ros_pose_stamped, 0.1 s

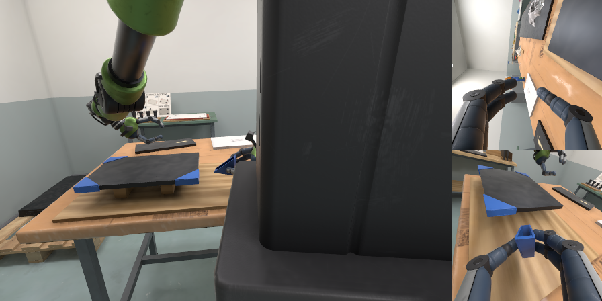R 425 180 98, 31 84 -45, 93 -17 32, 16, tips 0 -17 144, 12 16 146, -12 16 146. L 623 502 172, 38 -90 -21, -15 17 -97, 31, tips 0 25 145, 12 -24 146, -12 -23 146. Base. Camera -230 113 367, 94 12 -31, 12 -99 -3
right_pose: {position: {x: 0.4247, y: 0.1802, z: 0.0977}, orientation: {x: -0.598, y: -0.604, z: -0.478, w: 0.220}}
right_gripper: {position: 0.0161}
right_thumb: {thumb_x: 0.0000, thumb_y: -0.0171, thumb_z: 0.1442}
right_index: {index_x: 0.0115, index_y: 0.0160, index_z: 0.1462}
right_middle: {middle_x: -0.0115, middle_y: 0.0161, middle_z: 0.1462}
left_pose: {position: {x: 0.6232, y: 0.5021, z: 0.1723}, orientation: {x: -0.183, y: 0.757, z: -0.619, w: 0.103}}
left_gripper: {position: 0.0314}
left_thumb: {thumb_x: 0.0000, thumb_y: 0.0247, thumb_z: 0.1451}
left_index: {index_x: 0.0115, index_y: -0.0241, index_z: 0.1465}
left_middle: {middle_x: -0.0115, middle_y: -0.0234, middle_z: 0.1461}
base: {forward: 0.0000, left: 0.0000, turn_left: 0.000}

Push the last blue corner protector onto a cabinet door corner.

right_pose: {position: {x: 0.4886, y: 0.2043, z: 0.0960}, orientation: {x: -0.504, y: -0.639, z: -0.563, w: 0.141}}
right_gripper: {position: 0.0016}
right_thumb: {thumb_x: 0.0000, thumb_y: -0.0034, thumb_z: 0.1387}
right_index: {index_x: 0.0115, index_y: 0.0030, index_z: 0.1413}
right_middle: {middle_x: -0.0115, middle_y: 0.0031, middle_z: 0.1413}
left_pose: {position: {x: 0.6230, y: 0.5020, z: 0.1723}, orientation: {x: -0.183, y: 0.756, z: -0.620, w: 0.103}}
left_thumb: {thumb_x: 0.0000, thumb_y: 0.0243, thumb_z: 0.1450}
left_index: {index_x: 0.0115, index_y: -0.0242, index_z: 0.1464}
left_middle: {middle_x: -0.0115, middle_y: -0.0230, middle_z: 0.1461}
base: {forward: 0.0000, left: -0.0001, turn_left: 0.000}
